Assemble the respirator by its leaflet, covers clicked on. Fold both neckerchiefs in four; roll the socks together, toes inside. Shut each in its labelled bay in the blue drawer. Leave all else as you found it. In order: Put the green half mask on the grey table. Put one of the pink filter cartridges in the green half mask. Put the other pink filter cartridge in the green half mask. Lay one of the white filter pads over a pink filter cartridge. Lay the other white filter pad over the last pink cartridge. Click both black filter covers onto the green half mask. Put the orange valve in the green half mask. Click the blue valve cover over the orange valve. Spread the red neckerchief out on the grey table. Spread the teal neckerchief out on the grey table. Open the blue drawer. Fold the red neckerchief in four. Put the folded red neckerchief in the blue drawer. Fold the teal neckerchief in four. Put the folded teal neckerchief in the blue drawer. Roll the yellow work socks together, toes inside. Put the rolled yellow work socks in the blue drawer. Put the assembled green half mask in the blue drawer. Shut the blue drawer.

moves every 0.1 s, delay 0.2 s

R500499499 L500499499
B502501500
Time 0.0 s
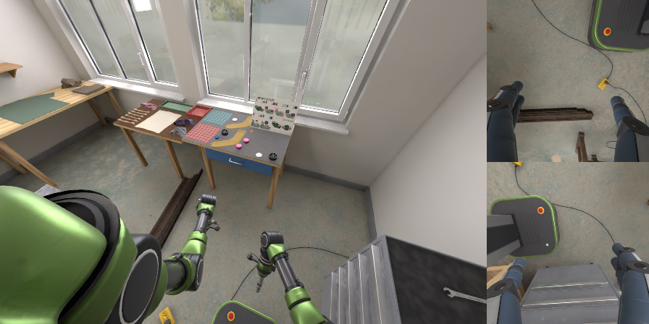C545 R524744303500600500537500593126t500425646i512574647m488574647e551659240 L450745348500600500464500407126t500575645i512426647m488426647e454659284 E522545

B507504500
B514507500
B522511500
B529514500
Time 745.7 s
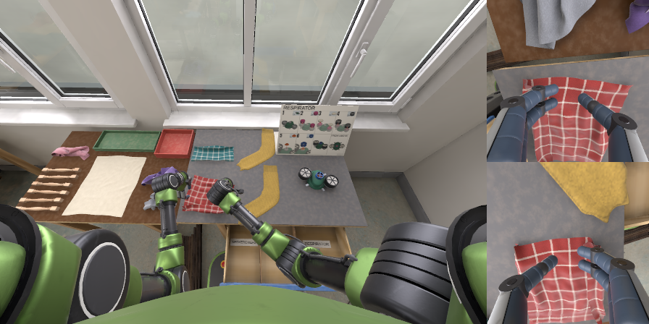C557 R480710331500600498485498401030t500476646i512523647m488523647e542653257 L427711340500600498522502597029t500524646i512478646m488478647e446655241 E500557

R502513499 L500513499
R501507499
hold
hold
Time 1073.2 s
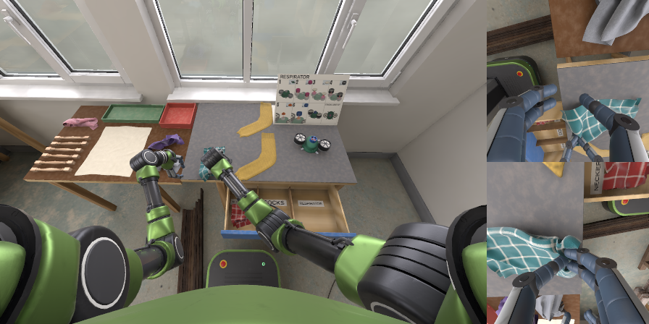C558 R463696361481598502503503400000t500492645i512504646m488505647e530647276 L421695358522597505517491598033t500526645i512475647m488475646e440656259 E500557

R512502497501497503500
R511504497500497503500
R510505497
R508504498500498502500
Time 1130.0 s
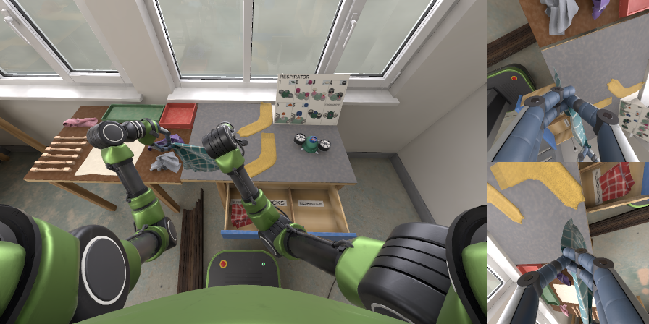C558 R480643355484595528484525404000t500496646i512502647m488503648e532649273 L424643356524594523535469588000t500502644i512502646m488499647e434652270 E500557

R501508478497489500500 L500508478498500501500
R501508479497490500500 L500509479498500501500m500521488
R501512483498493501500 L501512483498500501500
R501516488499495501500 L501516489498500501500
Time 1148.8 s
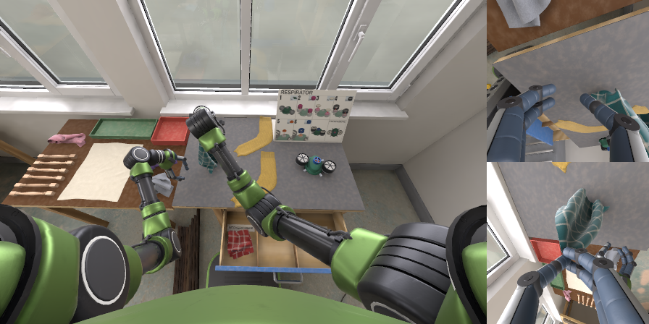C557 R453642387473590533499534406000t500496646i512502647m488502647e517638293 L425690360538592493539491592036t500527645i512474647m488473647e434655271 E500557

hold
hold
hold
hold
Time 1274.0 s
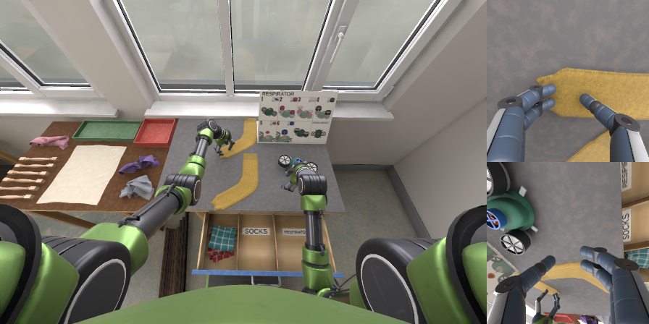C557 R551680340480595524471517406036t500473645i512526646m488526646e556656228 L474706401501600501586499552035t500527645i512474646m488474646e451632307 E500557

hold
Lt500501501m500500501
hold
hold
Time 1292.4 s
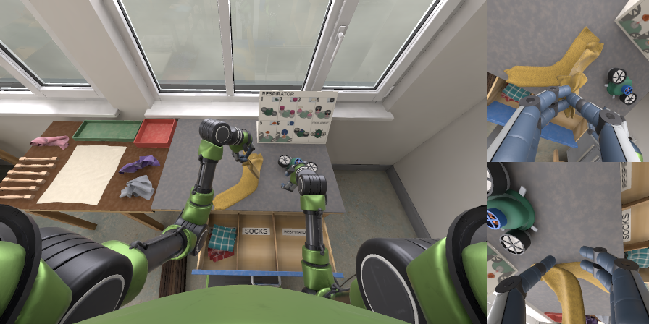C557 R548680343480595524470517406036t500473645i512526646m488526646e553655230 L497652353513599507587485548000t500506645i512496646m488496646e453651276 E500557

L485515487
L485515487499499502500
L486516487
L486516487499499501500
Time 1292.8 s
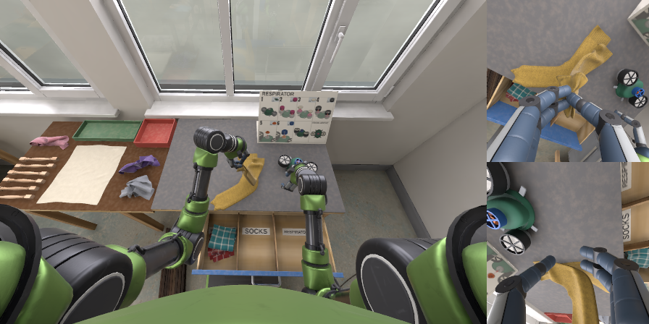C557 R548680343480595524470517406036t500473645i512526646m488526646e553655230 L493657349511599507586487549000t500506645i512496646m488496646e450653270 E500557

L487517488500499501500
L487518488500499501500
L488518488500499502500
L488518488
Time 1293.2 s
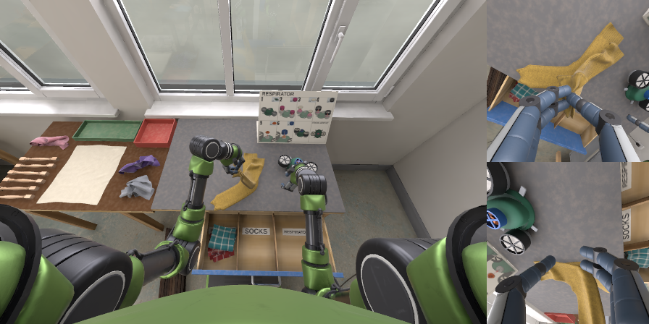C557 R548680343480595524470517406036t500473645i512526646m488526646e553655230 L488663346510599506586488550000t500506645i512496646m488496646e447655263 E500557

L489519488499500502500
L489519489
L490520489499500501500
L490520489499500501500
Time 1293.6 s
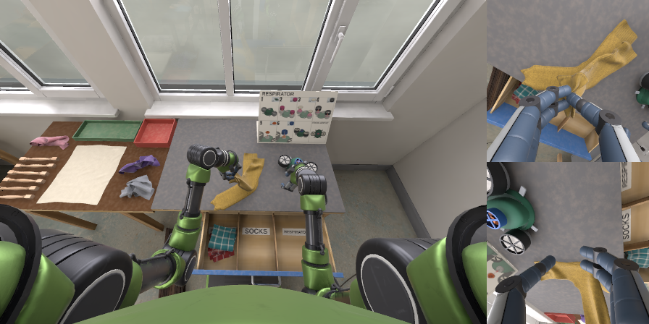C557 R548680343480595524470517406036t500473645i512526646m488526646e553655230 L484669342508600505586490550000t500506645i512496646m488496646e445656256 E500557

L491518490
L492516491499500502500
L494513492
L495510494
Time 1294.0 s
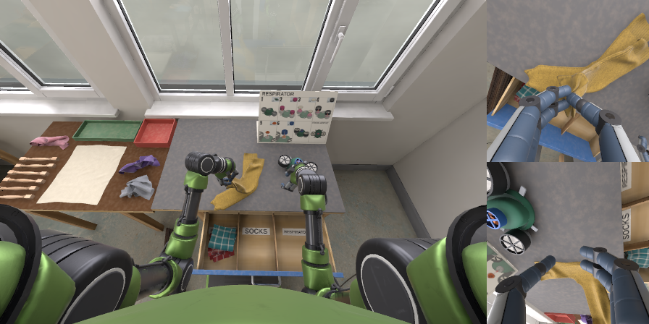C557 R548680343480595524470517406036t500473645i512526646m488526646e553655230 L481676339507600504586492550000t500506645i512496646m488496646e444656251 E500557

L497506496
hold
hold
hold
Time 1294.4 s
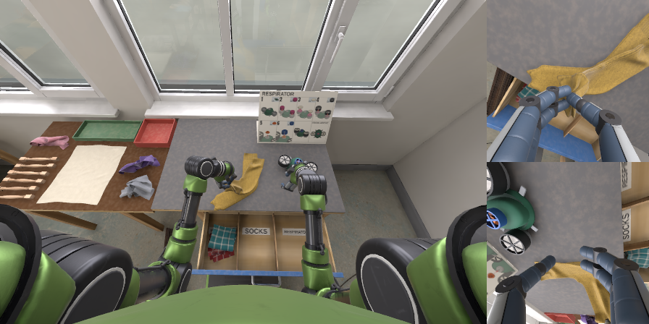C557 R548680343480595524470517406036t500473645i512526646m488526646e553655230 L480678337506600504586493550000t500506645i512496646m488496646e443657249 E500557

R496500504t500503500i500497500m500497500 L499502498
R492500509499499499500t500506498i500495499m500495499 L497505496
R486501515499499498500t500502500i500498500m500497500 L496509495
R483501519499499498500t500507498i500495499m500494499 L494511494
R480502522499499498500t500515495i500488497m500488497 L494513494500500501500
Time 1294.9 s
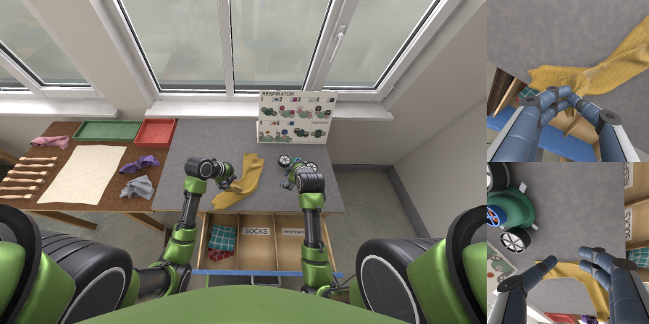C557 R546680346481595523471517406029t500477644i512523646m488522646e553656234 L479680337506600504586493550000t500506645i512496646m488496646e443657247 E500557

R479502524498499498500t500502500i500498500m500498500 L494513493
R478502524498499497500t500494502i500503501m500504501 L494514493
R477501525498498497500 L494514493
R477502525498498497500t500495502i500504501 L494514493499500500500
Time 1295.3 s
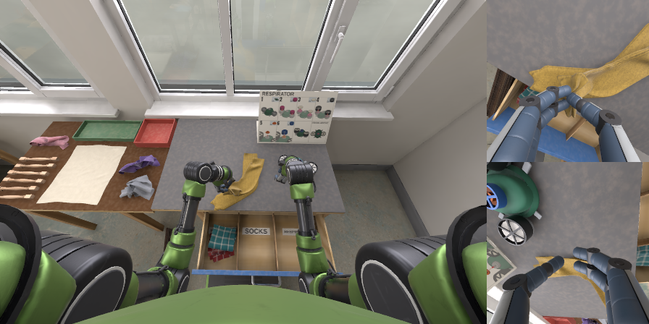C557 R539681354483596521472516405020t500482644i512519645m488518645e553656244 L477684335505600504586494550000t500506645i512496646m488496646e442656243 E500557

R478502525498499497500 L494515493
R480504525498499497500 L494515493
R481506526498499496500 L494515494500500501500
R483509527497499495500 L494515494
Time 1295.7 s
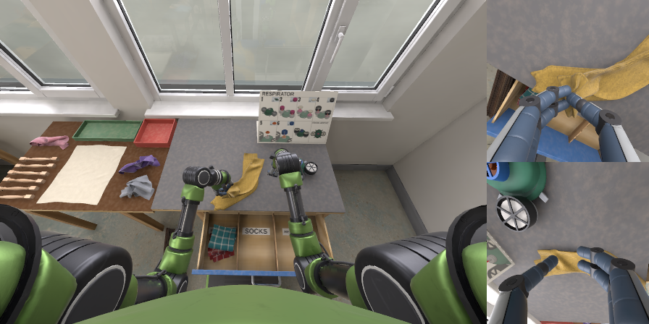C557 R531683363487598517475514404028t500477645i512522646m488522646e551656255 L475690332505600503586494550000t500506645i512496646m488496646e441656240 E500557

R484512527496499494500 L495516494500501501500
R486513526496499494500 L495516494
R487514526496499494500 L496515494
R489513524496499494500 L496513494
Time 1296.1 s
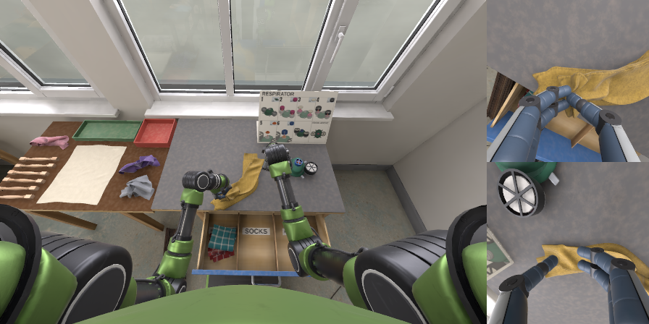C557 R526686372493599513477511403028t500477646i512522646m488522646e548654266 L473695331504600502587495550000t500506645i512496646m488496646e441656237 E500557

R490512522496499494500 L496512495
R492510517497500495500 L497510496
R494507513498500496500 L498508497500501500500
R496504507
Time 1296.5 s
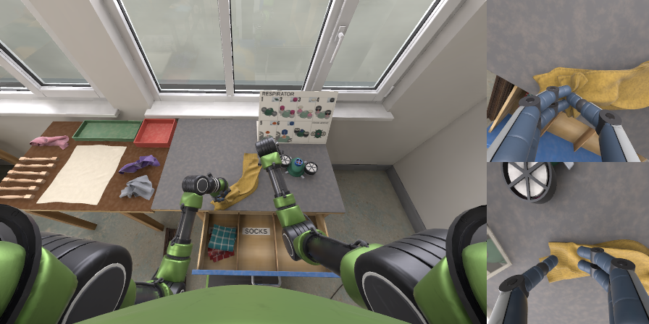C557 R523691379500600508478508403028t500477646i512522646m488522646e544651276 L472700329504600502587495550000t500506645i512496646m488496646e441656234 E500557

hold
hold
hold
R501503500499499500500
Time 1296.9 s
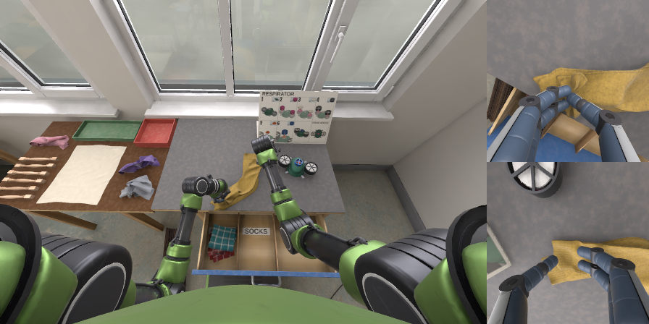C557 R522693378502600507478507403028t500477646i512522646m488522646e542651275 L471701325504600502587495549000t500506645i512496646m488496646e440656231 E500557

R502507501499497500500t500504499i500498500m500498500
R503511502498495500500t500501500i500499500m500499500
R503513502498494500500t500504499i500498500m500498500 L500499499
R504515502498494500500t500499500i500500501m500500501
R504517502497493500500
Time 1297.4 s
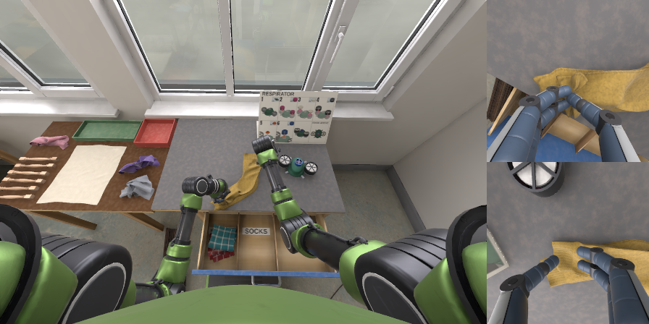C557 R523695382502600505482506402026t500478645i512521646m488521646e543650279 L472701329504600502587495549000t500506645i512496646m488496646e441656234 E500557

R504516502497493500500m500501500
R503514502498494500500 L500500499
R503512501499495500500
R502509501499496500500
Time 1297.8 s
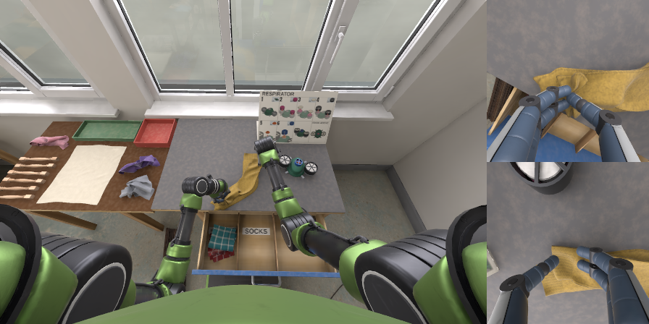C557 R524700383502600502490502401026t500478645i512521647m488521647e544649281 L472701329504600502587495549000t500506645i512496646m488496646e441656234 E500557

hold
hold
hold
hold
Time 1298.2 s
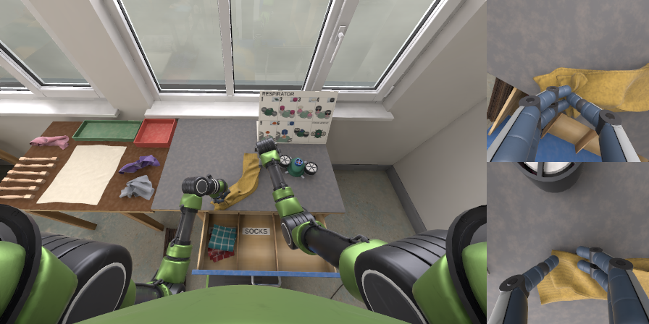C557 R524703383502600501494501400026t500478645i512521647m488521646e544649281 L472701329504600502587495549000t500506645i512496646m488496646e441656234 E500557

R500500499
R500501499
R500502499
R500503499
R500503499
R500503499
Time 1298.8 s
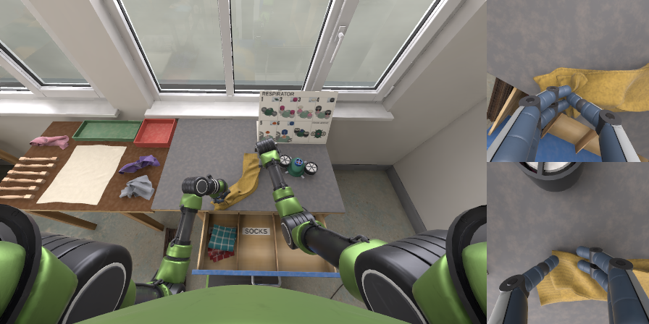C557 R524704383502600501494501400026t500478645i512521647m488521646e544649281 L472701329504600502587495549000t500506645i512496646m488496646e441656234 E500557

R500503499
R500503500
hold
hold
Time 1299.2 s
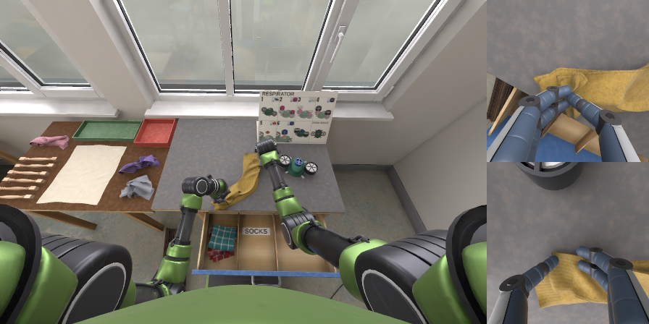C557 R524705383502600501494501400026t500478645i512521647m488521646e544649281 L472701329504600502587495549000t500506645i512496646m488496646e441656234 E500557

R501501499
Rt500500501m500500501
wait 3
Rt500505500i500494499m500496500
R500502499t500506500m500495500
Rt500506500i500494500m500495500
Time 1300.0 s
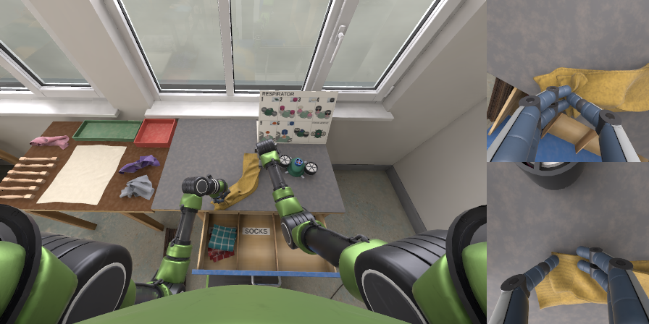C558 R521708380501600501495501400026t500478646i512521647m488521647e541652278 L469703324504600502587495550000t500506645i512496646m488496646e438658230 E500557

Rt500506500i500495500m500495500
Rt500506500i500495500m500495500
Rt500506500i500495500m500495500
Rt500506500i500495500m500495500
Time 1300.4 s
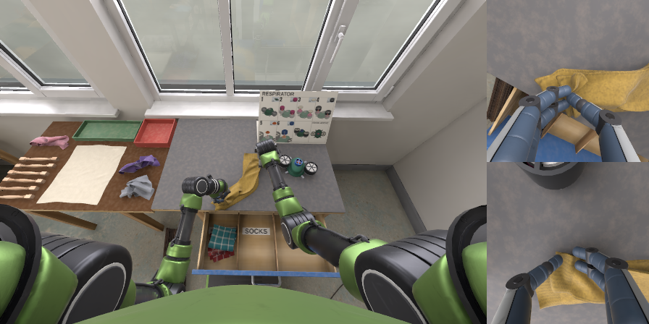C557 R524705384501600501494501400011t500487646i512513647m488515646e544649282 L472701329504600502587495549000t500506645i512496646m488496646e441656234 E500557

Rt500505500i500495500m500495500
Rt500505500i500495500m500495500
R501503499t500505500i500494500m500495500
Rt500502500i500494500m500495500
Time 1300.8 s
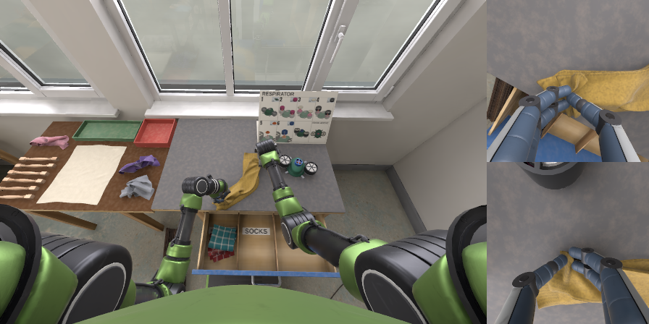C557 R524705384501600501494501400001t500492646i512509647m488511647e544649282 L472701329504600502587495549000t500506645i512496646m488496646e441656234 E500557

R501503498t500501499i500493499m500499499
R501502498t500506497i500494497m500495498
Rt500514494i500489495m500490496
Rt500521490i500484492m500485494
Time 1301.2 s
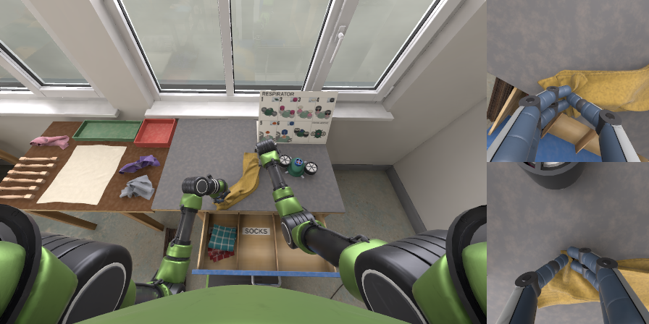C558 R521708380501600501495501400000t500492646i512507648m488511647e541652278 L469703325504600502587495550000t500506645i512496646m488496646e438658230 E500557

Rt500522488i500483491m500483493
R500502499t500518490
hold
hold
hold
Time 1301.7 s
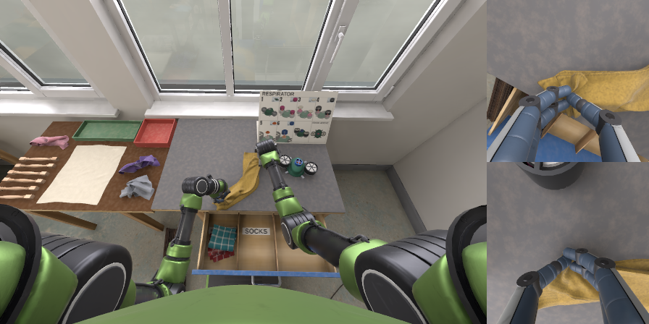C557 R524705384501600501494501400000t500497645i512502646m488509646e544649282 L472701329504600502587495549000t500506645i512496646m488496646e441656234 E500557

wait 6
R501503499
hold
R501502498
hold
hold
hold
R500499499
R499496500
R498491500501500499500
R497486501502499499500
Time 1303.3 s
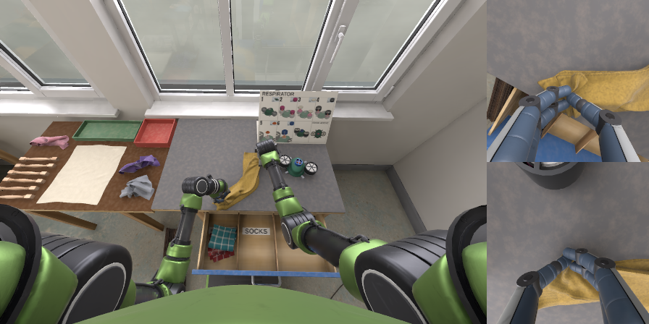C558 R521708379501600501495501400000t500497645i512502646m488509646e541652278 L469703325504600502587495550000t500506645i512496646m488496646e438658230 E500557

R496484502
R494484503502498500500
R492487505
R489490507501498500500
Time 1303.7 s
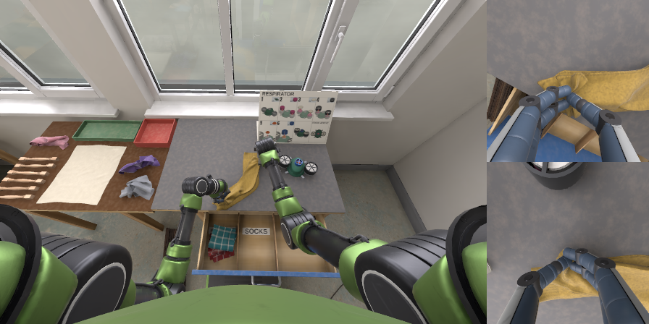C557 R525702382502600502496502400000t500498644i512502646m488509647e546650279 L474701326504600502587495550000t500506645i512496646m488496646e444656231 E500557

R487494508501497500500
R486496509501497500500
R486497509501497500500
R486497510501497500500
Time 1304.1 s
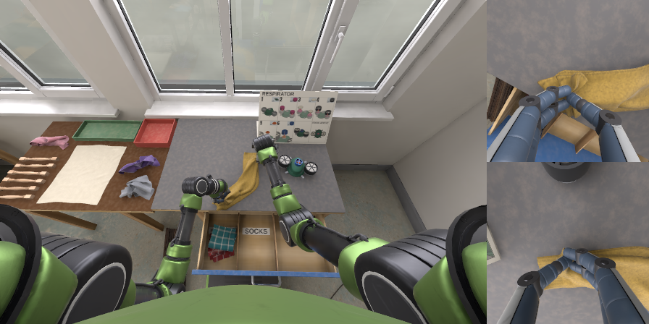C557 R520698387502600504498504400000t500498644i512502646m488509647e542648284 L472701329504600502587495549000t500506645i512496646m488496646e441656234 E500557

R488501509501497500500
R491504508
R496508506501498500500
R501510503
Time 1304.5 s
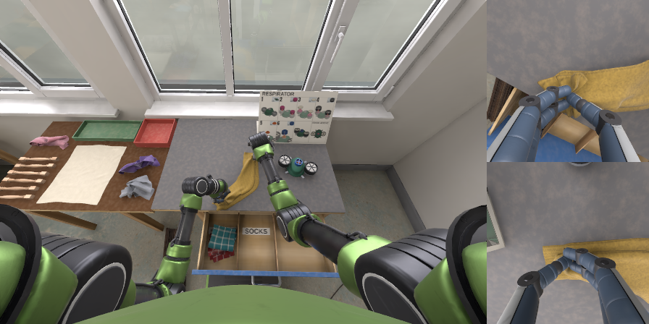C557 R515698390502600505501505400000t500498644i512502646m488509647e540646288 L472701329504600502587495549000t500506645i512496646m488496646e441656234 E500557

R504509501
R504507500
hold
hold
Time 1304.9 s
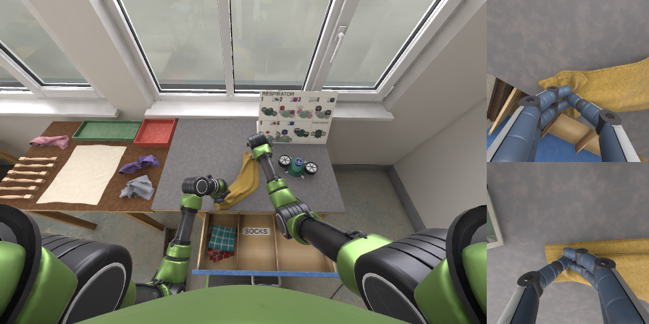C557 R515702388502600505502505400000t500498644i512502646m488509647e539646285 L471701325504600502587495549000t500506645i512496646m488496646e440656230 E500557

R501500499
hold
hold
hold
hold
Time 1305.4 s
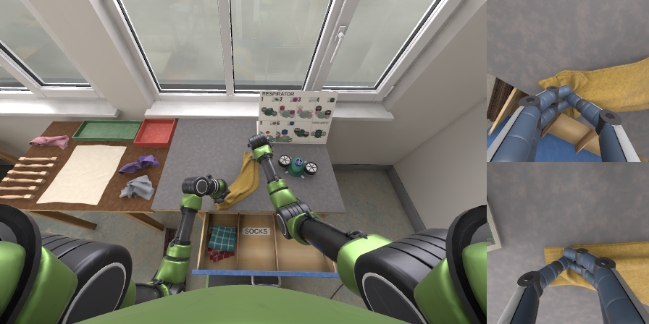C557 R515703388502600505502505400000t500498644i512502646m488509647e540646285 L471701325504600502587495549000t500506645i512496646m488496646e440656230 E500557

R501500498 L502500499
R503500497 L503501499
R505500496500501500500 L505502499
R506501496 L506502499
R507501495 L507502499
R507501495500501501500 L507503499501500499500
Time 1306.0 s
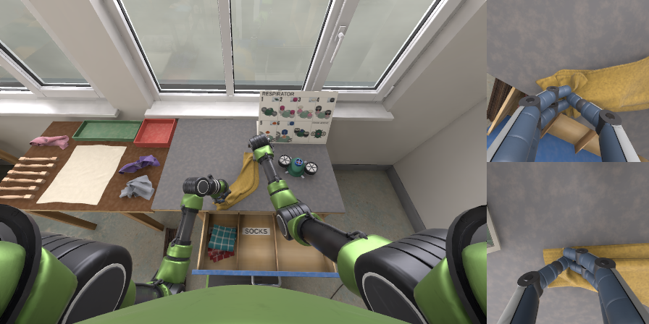C557 R516703387502600505502505400000t500498644i512502646m488509647e540647284 L473702325504600502587495549000t500506645i512496646m488496646e440656231 E500557

R507501495 L507503499
R507501495 L506503499
R505501496500501500500 L505502499
R504500496 L504501499
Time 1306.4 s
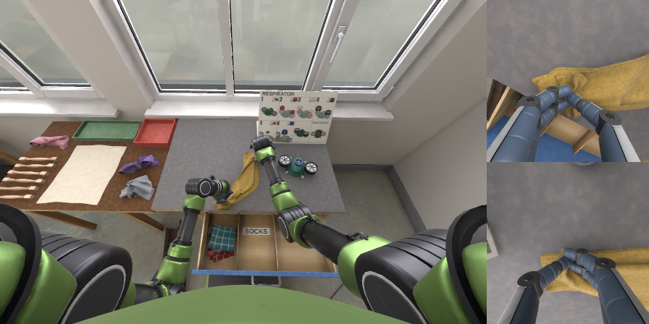C557 R521704387501600505502505400000t500498644i512502646m488509647e545648283 L478703326505600503587494550000t500506645i512496646m488496646e443656231 E500557

hold
hold
hold
R500500500t500515491i500488494m500485493 L499500498t500478488i500517491m500517491
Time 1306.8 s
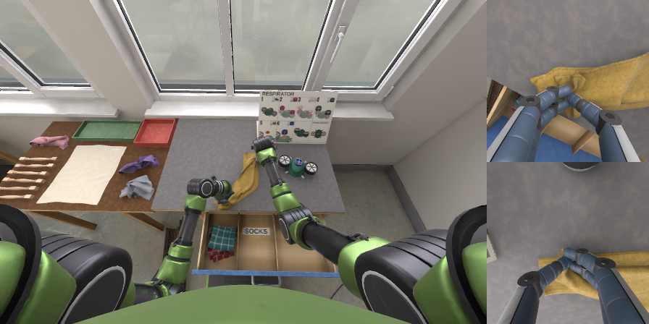C557 R520703389501600505500505400000t500498644i512502646m488509647e542648285 L476703329505600503587494549000t500506645i512496646m488496646e440656234 E500557

R499500502t500507495i500496496m500492495 L498500498t500488493i500508495m500508495
R498499503t500491500i500510500m500504499 L497500497t500507499i500490499m500490499
R498498503t500480502i500519501m500512500 L496500497t500521500i500479500m500479500
R498499503t500478503i500518502m500514501 L496499497t500524502i500476501m500476501
R498499503 L496499497t500517501i500482501m500482501
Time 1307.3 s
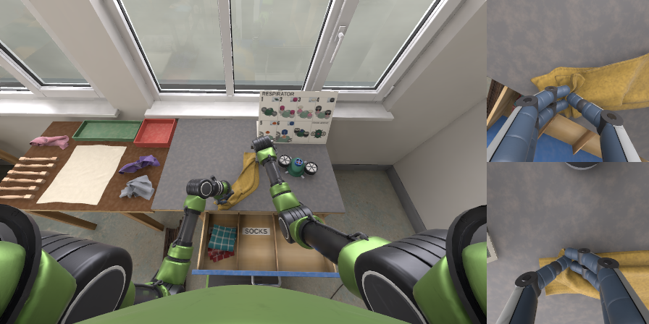C557 R519703390501600505500505400003t500491644i512510645m488512646e542647286 L475703328505600503587494549007t500513644i512489645m488489646e440656233 E500557

R498499503t500494500m500505500 L496499497i500492500m500492500
R498499503 L496500497t500501500i500498500
R498499503 L496500497
R498499503 L496500497
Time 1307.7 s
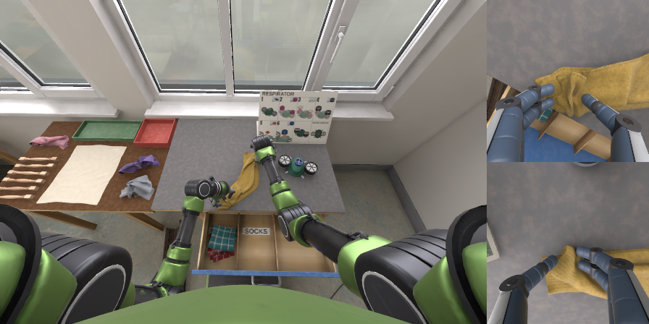C557 R519703391502600505500505400029t500476646i512522647m488523647e541646287 L474703327505600503587494549040t500529645i512472646m488472646e440655232 E500557

R498499503 L496499497
R498499502 L497499497
R498499502 L497499497
hold
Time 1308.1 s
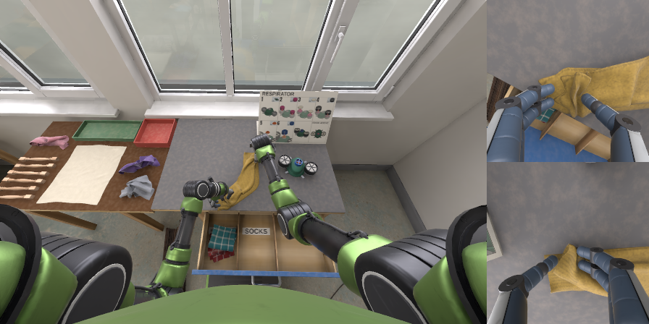C557 R518703392501600505500505400029t500476645i512522647m488523647e541646288 L473703327505600503587494549040t500529646i512472647m488472646e440655231 E500557

hold
R500499500
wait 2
R500492499 L500495499t500507500i500494500m500494500
R501485499 L500490499
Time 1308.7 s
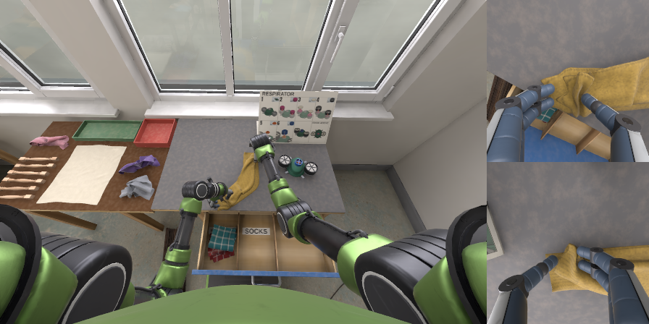C557 R518703393501600505500505400029t500476645i512522647m488523647e541645289 L472703326505600503587494549040t500529646i512472647m488472646e440655231 E500557

R501477496500501501500 L499484499
R501473493500503502500 L498480498t500502500i500497500m500497500
R502472487501506504500 L495478496501500498500
R502474483502508505500 L491477495502500496500
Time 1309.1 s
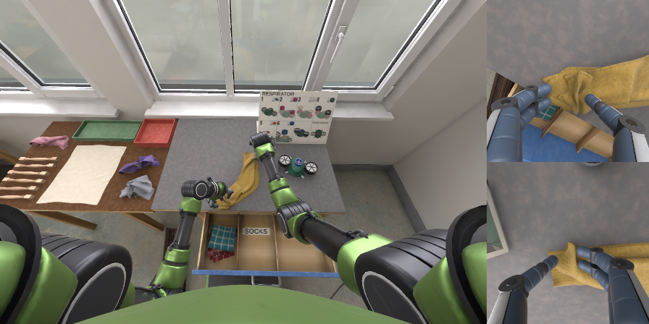C557 R520698390501600505500505400029t500476645i512522647m488523647e544646286 L474699323505600503587494550052t500535646i512466646m488467646e444656228 E500557

R503478479502509506500 L488479493503500495500
R503480479502509507500 L486480493504500494500
R503484480502509507500 L486483493504500494500
R503486482502508506500 L486486494503500494500
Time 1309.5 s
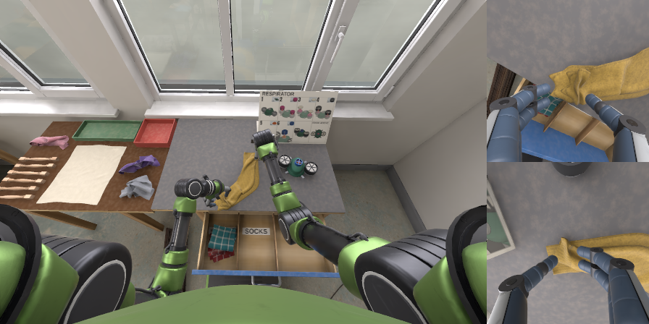C557 R520690384495600508491507401029t500476645i512522647m488523647e546649280 L471693322510599506586489549052t500535646i512466646m488466646e445655225 E500557

R502489485502507505500 L489490494502500495500
R501491489501505503500 L491492496502500496500
R501495493500503502500 L495495497
hold
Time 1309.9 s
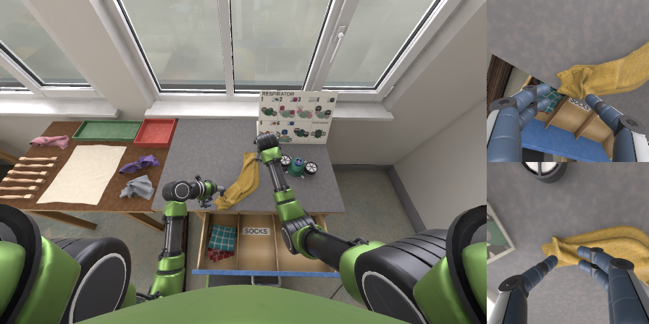C557 R519685382489599511481509402029t500476645i512522647m488523647e545651277 L465688323517598509585481548053t500535646i512466646m488466646e444654225 E500557

hold
R500499499
hold
hold
R506497495501501501500 L502502499500499501500t500492500i500508500m500508500
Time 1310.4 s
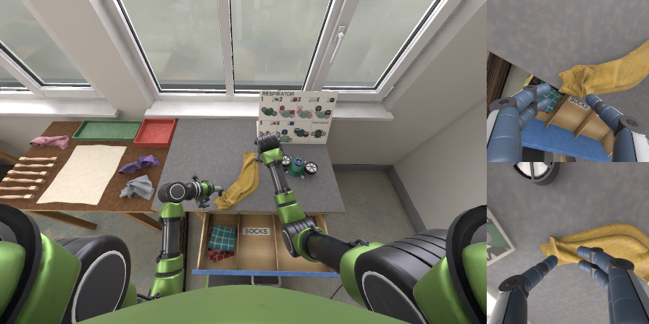C557 R519685380488599511479508403029t500476645i512522647m488523647e545651276 L464687323518598510585480548053t500535646i512466646m488466646e444654224 E500557

R512496490502502502500 L503505499499498502500t500488500i500512500m500512500
R519495485503503503500 L505508500498497503500t500488500i500512500m500512500
R523494481503504504500 L506510500498497504500
R527492479503504505500 L508511501498496504500t500494498i500505499m500504499
R528492477503504505500 L508513501498496504500t500497500i500503500m500502500
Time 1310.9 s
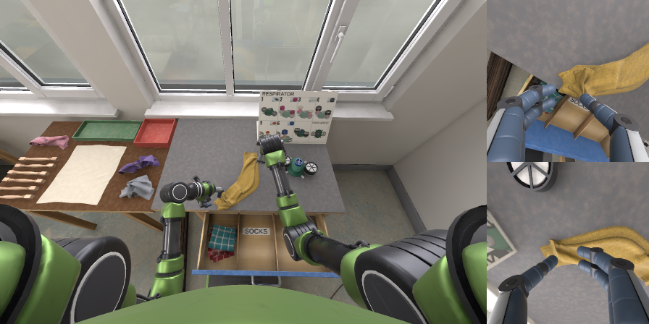C558 R520686373486598513477510403029t500476645i512522647m488523647e545656266 L462692318515598509584482551030t500524646i512477647m488477646e441656220 E500557

R529492477503504505500 L508514501498496504500t500495498i500503499m500503499
R530492476503505505500 L508516501497496505500t500488496i500509497m500509497
R530492476503505506500 L507518501497496505500t500500501i500501500m500500501
R529492476504505506500 L507518502498497504500t500494499i500505499m500505499
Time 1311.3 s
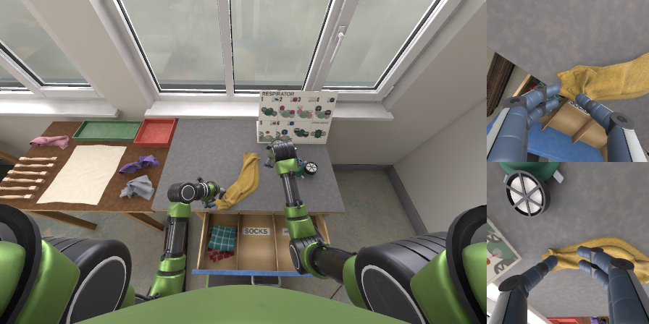C557 R532681370481597518471512405029t500476645i512522647m488523647e551655261 L467694323510599507583488555021t500518644i512481646m488480646e441654225 E500557

R527493478503504505500 L506517501498498503500t500505503i500498502m500498502
R524493480503503504500 L504515501
R519494484502503503500 L503512501
R515495488502502503500 L501510501
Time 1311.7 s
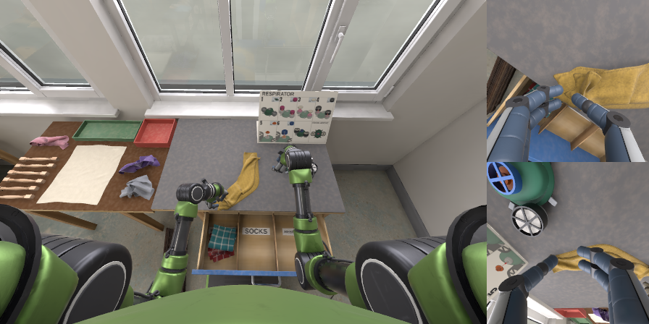C557 R542678363476594523465514407029t500476645i512522647m488523647e553656251 L469700324505600504581494558015t500515645i512484646m488483646e440654227 E500557

L501506500t500501500i500499500
hold
R501499498
hold
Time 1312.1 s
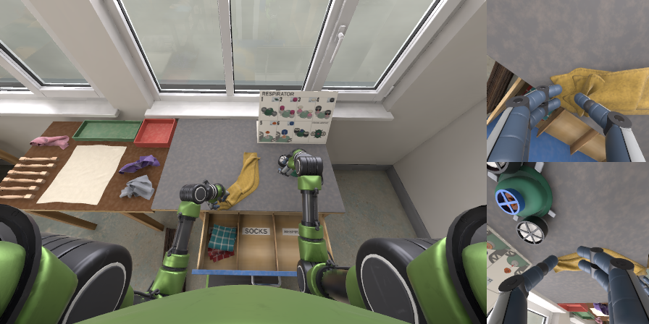C557 R547677359473593526462514408029t500476645i512522647m488523647e553657248 L470703325505600503581494558019t500518646i512483646m488482647e440654227 E500557

hold
R500500499
hold
R500501499
hold
R501500499
hold
